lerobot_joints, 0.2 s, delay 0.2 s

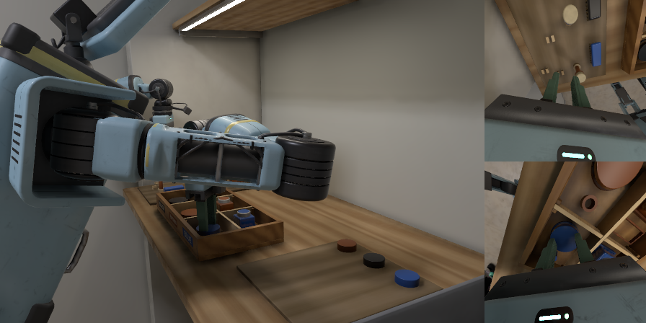R joints 109 38 -83 133 83 -96 -28, 354 -124 49, 0 0 -100, 85 53 0, 36. L joints 139 63 -99 105 -80 95 2, 490 354 155, 0 0 -100, -64 -77 0, 24. Torso joints 351. Base. Camera -84 -843 358, 59 78 -19, 79 -61 -4
{"right_j1.pos": 109.4, "right_j2.pos": 37.7, "right_j3.pos": -83.4, "right_j4.pos": 133.3, "right_j5.pos": 82.8, "right_j6.pos": -95.7, "right_j7.pos": -27.6, "right_grip.pos": 33, "left_j1.pos": 138.8, "left_j2.pos": 63.0, "left_j3.pos": -98.8, "left_j4.pos": 105.1, "left_j5.pos": -80.4, "left_j6.pos": 95.0, "left_j7.pos": 2.4, "left_grip.pos": 22, "t1.pos": 350.7, "forward.pos": 0.0, "left.pos": 0.0, "turn_left.pos": 0.0}

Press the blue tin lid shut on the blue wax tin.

{"right_j1.pos": 112.2, "right_j2.pos": 37.9, "right_j3.pos": -80.3, "right_j4.pos": 133.8, "right_j5.pos": 87.7, "right_j6.pos": -97.7, "right_j7.pos": -27.1, "right_grip.pos": 33, "left_j1.pos": 138.9, "left_j2.pos": 63.0, "left_j3.pos": -98.8, "left_j4.pos": 105.2, "left_j5.pos": -80.4, "left_j6.pos": 95.1, "left_j7.pos": 2.5, "left_grip.pos": 22, "t1.pos": 350.3, "forward.pos": 0.0, "left.pos": 0.0, "turn_left.pos": 0.0}
